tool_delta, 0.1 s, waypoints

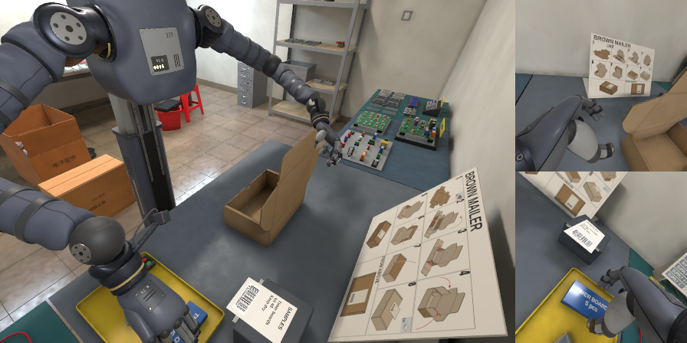R -129 510 202, 3 100 -2, 86 -3 -52, 60, tips 15 9 124, 24 85 125, 6 85 125, -10 40 66, -22 39 60. L 234 429 696, -43 64 -64, -83 0 55, 50, tips 15 -15 125, 24 -79 126, 6 -79 125, -10 -40 66, -22 -39 60. Base. Camera 557, 3 58 82, 100 -5 0

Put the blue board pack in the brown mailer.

R500500527500500501499t500500500i500500500m500500500r500500500l500500500 L500501501t500500500i500500500m500501501r500500500l500500500 B500500500
